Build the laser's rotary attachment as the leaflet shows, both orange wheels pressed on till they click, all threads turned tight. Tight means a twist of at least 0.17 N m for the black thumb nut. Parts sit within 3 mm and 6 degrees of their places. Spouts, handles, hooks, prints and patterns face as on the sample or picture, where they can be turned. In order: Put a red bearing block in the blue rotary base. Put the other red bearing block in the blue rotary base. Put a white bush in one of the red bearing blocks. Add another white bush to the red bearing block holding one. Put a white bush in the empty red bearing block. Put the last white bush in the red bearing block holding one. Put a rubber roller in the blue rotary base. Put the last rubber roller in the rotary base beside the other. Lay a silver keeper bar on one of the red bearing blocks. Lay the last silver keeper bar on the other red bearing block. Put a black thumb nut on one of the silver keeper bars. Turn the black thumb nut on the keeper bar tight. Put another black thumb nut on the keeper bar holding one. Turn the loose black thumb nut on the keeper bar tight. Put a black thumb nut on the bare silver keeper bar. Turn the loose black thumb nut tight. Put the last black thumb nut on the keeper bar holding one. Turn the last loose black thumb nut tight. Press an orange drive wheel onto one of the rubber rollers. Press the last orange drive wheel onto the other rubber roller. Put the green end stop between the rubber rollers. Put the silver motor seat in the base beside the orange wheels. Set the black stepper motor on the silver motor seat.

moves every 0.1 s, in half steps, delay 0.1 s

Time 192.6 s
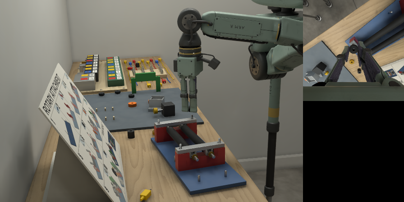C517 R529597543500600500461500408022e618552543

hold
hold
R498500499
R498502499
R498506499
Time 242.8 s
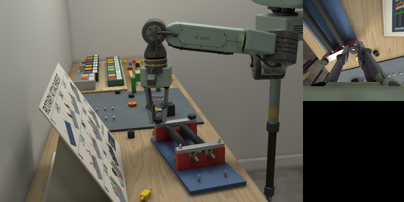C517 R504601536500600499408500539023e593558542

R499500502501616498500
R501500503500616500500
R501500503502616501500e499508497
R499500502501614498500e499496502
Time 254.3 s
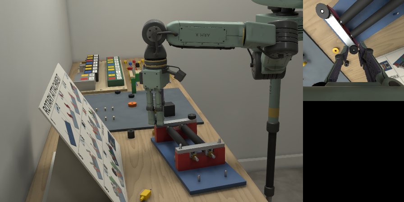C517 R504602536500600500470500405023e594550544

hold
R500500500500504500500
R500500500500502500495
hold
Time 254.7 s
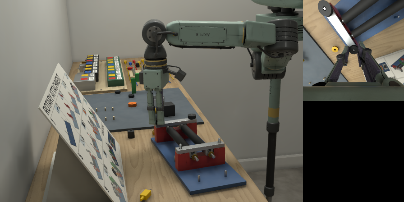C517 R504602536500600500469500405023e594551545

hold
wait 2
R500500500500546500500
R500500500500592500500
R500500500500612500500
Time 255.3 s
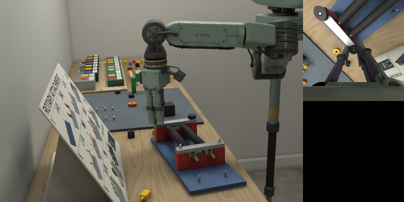C517 R504602536500600500442500419022e594552544

R500500500500616500500
R500500500500616500500
R499500502500616500500
R499500502501616498500
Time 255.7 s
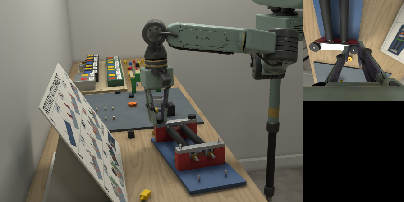C517 R504602536500600500401500488022e593557542

R499500502501616498500e492528492
R499500502500614500500
R499500502500614500500
R499500502500616500500
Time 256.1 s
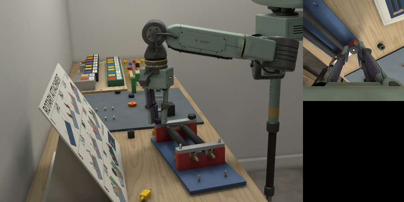C517 R504602536500600499424500565022e592562540

R499500502500618500500e499494502
R498500504501614498500
R498500504501614498500
R498500504500616500500e500498500
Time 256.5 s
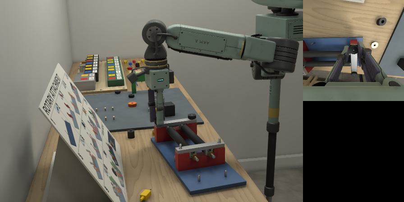C517 R504602536500600499498501600022e592563540

R498500504502614501500e501488503
R500500504502618501500
R500500504500614500500
R500500504501614498500e500502500
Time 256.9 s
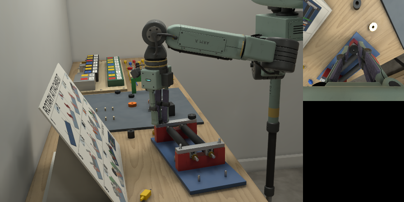C517 R504602536500600500572501570022e592563540

R500500504501616498500e501492503
R500500504501616498500
R501500503501614498500
R501500503501616498500e499494502
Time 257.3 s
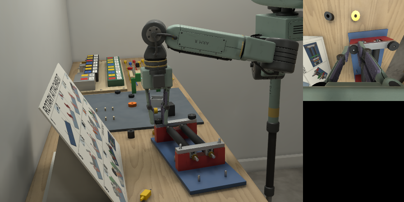C517 R504602536500600499600500495022e592563540

R501500503501618498500e503488503
R501500503501616498500
R501500503501610498510
R501500503500574500508
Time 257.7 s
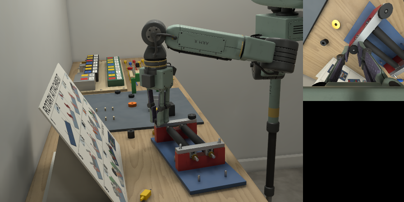C517 R504602536500600500564500423023e592563540

R501500503500534500500
R500500500500506500500
R501500498500488500500
R501500498500450500500
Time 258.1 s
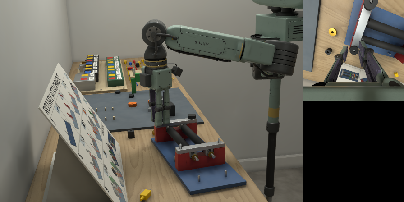C517 R504602536500600500555500416031e592564540

R500500500500410500500
R500500500500390500500
R500500500500384500500
R500500500502384501500
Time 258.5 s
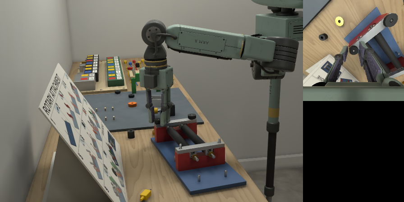C517 R504602536500600499596500473031e592560541

R500500500502384501500
R500500500500386500500
R500500500500384500500
R500500500500384500500e504470511
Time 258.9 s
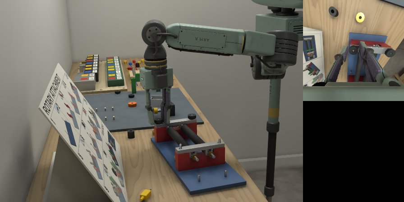C517 R504602536500600500585500553030e593556542

R500500500500384500500
R500500500500384500500
R500500500500384500500e502500501
R500500500500386500500
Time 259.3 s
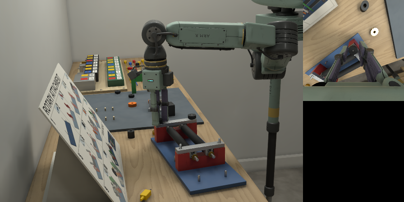C517 R504602536500600500518500598030e593552544

R500500500500386500500e501504498
R500498500500384500500e501504498
R500500500500386500500
R500500500500384500500e501502498
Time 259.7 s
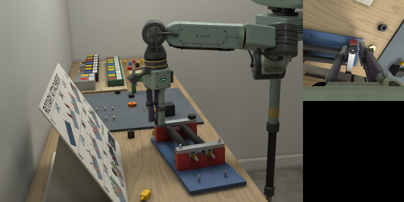C517 R504603536500600500440500580030e593552544

R502500501500384500500e501502498
R500502500500384500500e502498501
R500500500500384500500e498504499
R500500500500384500500
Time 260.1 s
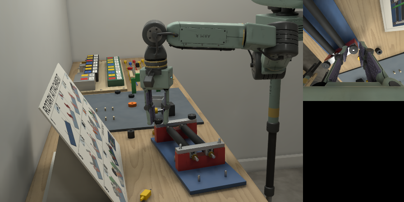C517 R504602536500600500400500510030e594552544

R500500500500386500500e503502499
R500500500500384500500e499502497
R500502500500384500500
R500500500500384500500
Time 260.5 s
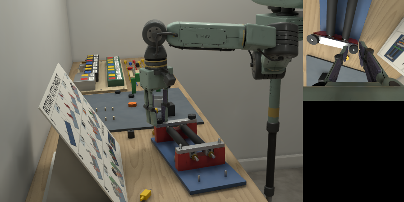C517 R504603536500600500426500433031e594552544

R500500500500394500482
R500500500500426500500
R500500500500466500500
R500500500
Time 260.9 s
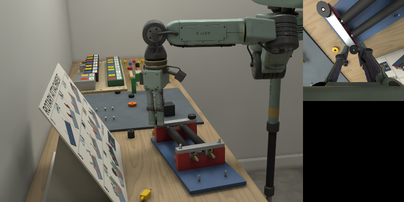C517 R504603536500600500470500405023e594548546

R500500500500502500500
hold
hold
R500500500500546500500
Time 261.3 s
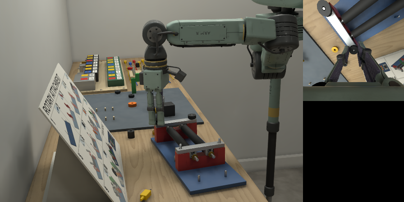C517 R504603536500600500469500405022e594548546

R500500500500592500500e497528488
R500500500500614500500
R500500500500614500500
R500500500500614500500
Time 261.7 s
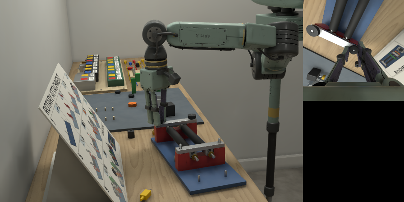C517 R504603536500600500414500450022e594553543

R499500502500614500500
R499498502500616500500
R499498502500616500500
R499498502500614500500
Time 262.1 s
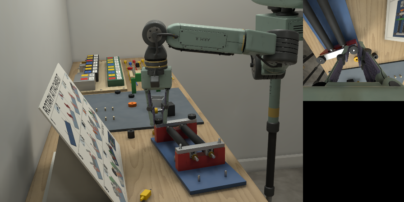C517 R504603536500600500404500528022e593558542

R499498502500616500500
R499498502500614500500
R499498502500618500500
R498498504500616500500e496508498
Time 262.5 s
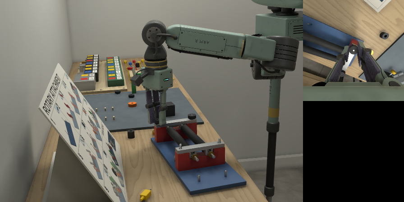C517 R504603536500600500455500589022e592562541

R498498504500616500500e499496502
R498498504500616500500
R498498504500618500500
R500498504500620500500e504500500
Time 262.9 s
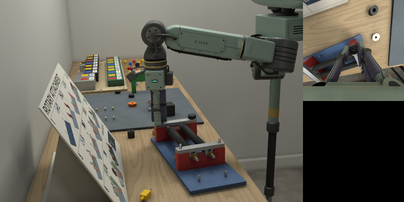C517 R504603536501600500535500594022e592563540

R500498504499618502500e508490501
R500498504500618500500
R501498503500610500500
R501498503500584500500
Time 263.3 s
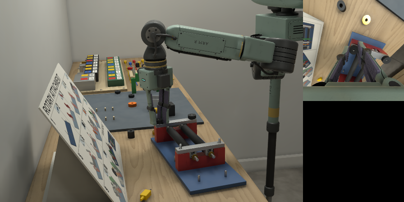C517 R504603536500600500592500539022e591563540

R501498503500558500500e504492502
R501498503500544500500e507478505
R501498503499540502500
R502498501499540502500
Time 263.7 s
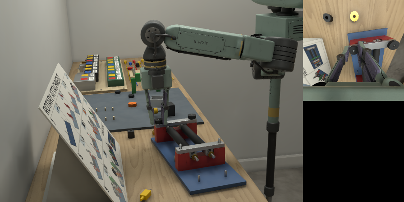C517 R504603536501600500600499505022e591561541

R500500500500498500500
hold
hold
hold
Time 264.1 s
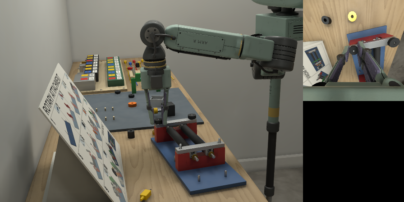C517 R504603536501600500600499505022e591561541

hold
R500500500500504500500
R500500500500512500500
hold
hold
